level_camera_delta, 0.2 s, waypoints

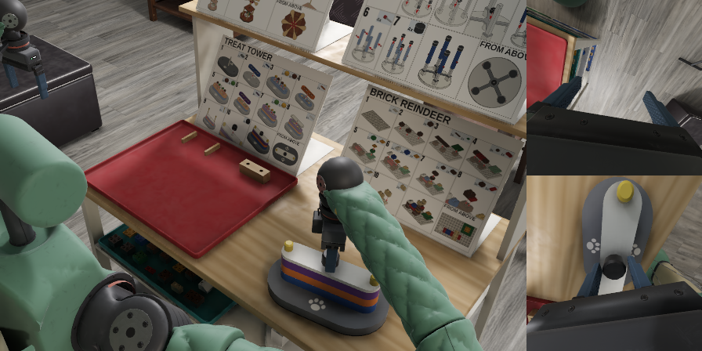R 152 866 848, 0 100 -1, -15 -1 -99, 46. L -639 762 1384, 0 100 0, -86 0 52, 110. Camera 989, 1 61 79, 100 -1 0

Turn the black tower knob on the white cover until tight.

R500500499500397500500 L499500500500500500500
